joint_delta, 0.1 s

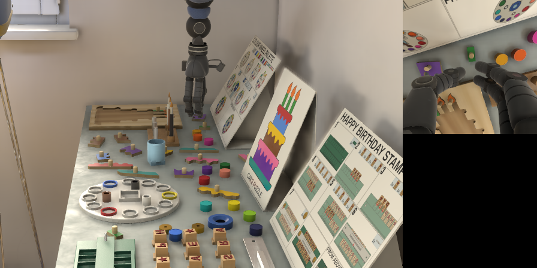R joints 88 3 -119 85 -61 0 -70, 720 134 63, 0 -1 -100, -45 -89 1, 16, tips 0 -20 177, 15 19 178, -15 18 178. Torso joints 826. Camera 291 -1867 648, 21 93 -31, 98 -21 2

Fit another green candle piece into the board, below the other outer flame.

R499500499496501501497501t500500500i500500500m500500500
